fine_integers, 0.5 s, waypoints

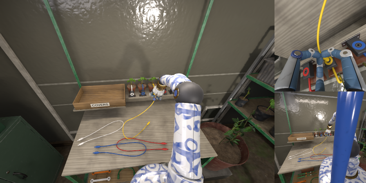R 696 -86 197, 40 4 -92, 81 45 37, 0, tips 0 -5 132, 10 6 132, -6 2 133. Base. Camera 24 142 795, 78 -8 -62, -10 -99 0
69618,-8625,19714,14552,23783,3497,0,0,-549,13247,954,559,13246,-571,169,13310,0,0,0

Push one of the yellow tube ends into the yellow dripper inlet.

70863,-8581,19678,14542,23746,3528,2557,0,1658,11212,-1726,-1038,10154,2328,-1357,9845,14,-3,2
